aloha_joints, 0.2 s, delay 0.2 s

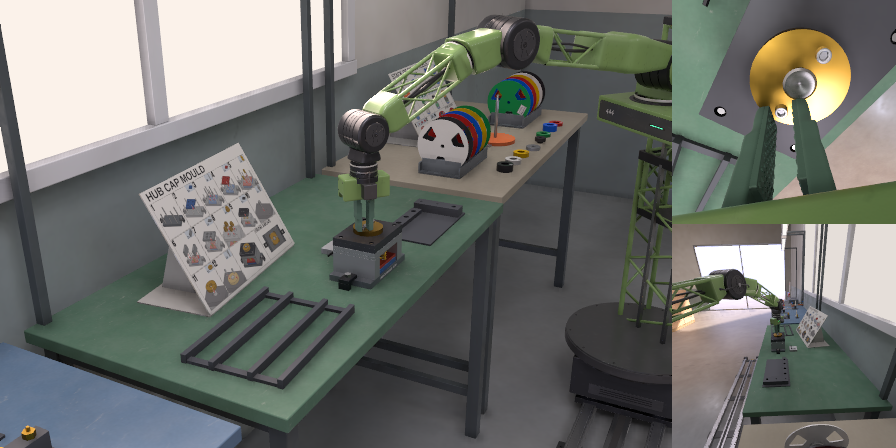R joints -15 75 40 1 65 105, 1139 283 112, 0 1 -100, -100 2 0, 16. Torso joints 816. Base. Camera 1748 1817 788, -31 -88 -37, -94 34 -2
[-0.253, 1.312, 0.700, 0.015, 1.127, 1.840, 0.15, 0.816, 0.000, 0.000, 0.000]

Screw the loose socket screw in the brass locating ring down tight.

[-0.253, 1.311, 0.700, 0.011, 1.126, 2.159, 0.15, 0.816, 0.000, 0.000, 0.000]
